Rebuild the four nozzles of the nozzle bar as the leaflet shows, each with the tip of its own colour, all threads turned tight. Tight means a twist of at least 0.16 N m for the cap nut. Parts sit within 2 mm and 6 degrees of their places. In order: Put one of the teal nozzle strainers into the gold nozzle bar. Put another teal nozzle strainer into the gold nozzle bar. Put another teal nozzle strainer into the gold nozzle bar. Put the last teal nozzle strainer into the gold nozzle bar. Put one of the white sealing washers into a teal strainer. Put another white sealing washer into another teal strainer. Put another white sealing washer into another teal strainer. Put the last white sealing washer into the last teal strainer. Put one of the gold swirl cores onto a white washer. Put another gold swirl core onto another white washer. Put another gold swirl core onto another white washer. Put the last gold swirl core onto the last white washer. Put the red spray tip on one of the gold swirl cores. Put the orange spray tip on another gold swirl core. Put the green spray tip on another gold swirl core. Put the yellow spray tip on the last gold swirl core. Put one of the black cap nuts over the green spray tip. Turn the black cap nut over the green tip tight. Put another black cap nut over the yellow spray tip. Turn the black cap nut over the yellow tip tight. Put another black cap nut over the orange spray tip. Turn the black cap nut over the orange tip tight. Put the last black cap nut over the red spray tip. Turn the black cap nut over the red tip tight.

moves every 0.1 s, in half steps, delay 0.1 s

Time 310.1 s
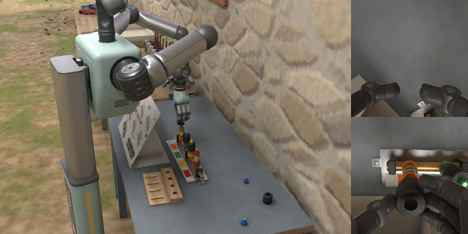C527 R505713663501600498536498407031t500476645i523519646m500525647r477520646e527599606 L508705733500600499591500460020t500520629i523398629m500482630r477398629e440602735

R500536498
R500528496
R499520496m500492498
R499514496
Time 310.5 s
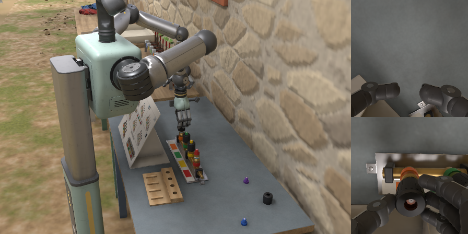C527 R506722663502600498536497407031t500476645i523519646m500525647r477520646e527604609 L508705733500600499591500460020t500520629i523398629m500482630r477398629e440602735

R500512498
R500510498502500502500
R500508498504500502500
hold
